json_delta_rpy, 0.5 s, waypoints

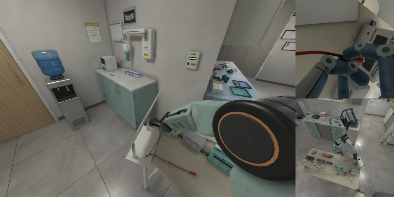R 539 138 953, 48 -2 -88, 63 -70 35, 14, tips 0 28 100, 8 1 128, -8 1 128. Base. Camera 63 217 1521, 85 7 -52, 8 -100 0

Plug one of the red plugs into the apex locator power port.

{"arm": {"position": {"x": 46.2, "y": 42.6, "z": -63.7}, "rotation": {"roll": 0.5, "pitch": -0.5, "yaw": -0.5}, "grip": 0.00, "thumb": {"thumb_x": 0.0, "thumb_y": -0.1, "thumb_z": 0.1}, "index": {"index_x": -10.7, "index_y": -0.3, "index_z": -7.7}, "middle": {"middle_x": 10.8, "middle_y": 0.0, "middle_z": -7.2}}, "base": {"forward": -0.1, "left": -0.1, "turn_left": 0.0}}
